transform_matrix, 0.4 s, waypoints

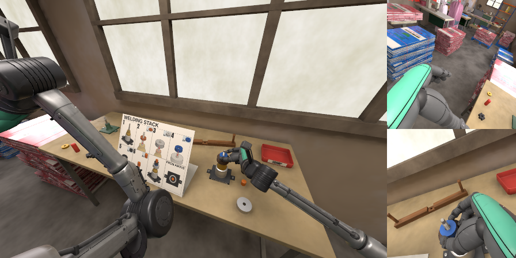R 574 -58 143, 44 72 -54, 85 -52 0, 21, tips 15 19 125, 15 66 126, 7 43 74, -10 40 65, -21 39 59. L 345 475 425, 60 52 -60, 65 -76 0, 96, tips 15 12 123, 21 -106 124, 4 -106 125, -13 -107 122, -28 -104 102. Base. Camera 125 14 567, 83 14 -54, 15 -99 -1
right matrix: 0.280 0.854 0.438 0.574 0.460 -0.520 0.720 -0.058 0.842 0.000 -0.539 0.143; gripper: 0.021; thumb: 0.015 0.019 0.125; index: 0.015 0.066 0.126; middle: 0.007 0.043 0.074; ring: -0.010 0.040 0.065; little: -0.021 0.039 0.059
left matrix: 0.454 0.655 0.604 0.345 0.393 -0.756 0.524 0.475 0.800 0.000 -0.600 0.425; gripper: 0.096; thumb: 0.015 0.012 0.123; index: 0.021 -0.106 0.124; middle: 0.004 -0.106 0.125; ring: -0.013 -0.107 0.122; little: -0.028 -0.104 0.102
base: 0.000 0.000 0.000

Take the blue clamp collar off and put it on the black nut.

right matrix: 0.294 0.845 0.447 0.576 0.456 -0.536 0.711 -0.072 0.840 -0.005 -0.543 0.192; gripper: 0.005; thumb: 0.016 0.032 0.123; index: 0.016 0.057 0.123; middle: 0.007 0.043 0.069; ring: -0.010 0.040 0.061; little: -0.020 0.040 0.054
left matrix: 0.453 0.655 0.605 0.345 0.393 -0.756 0.524 0.476 0.800 0.001 -0.600 0.425
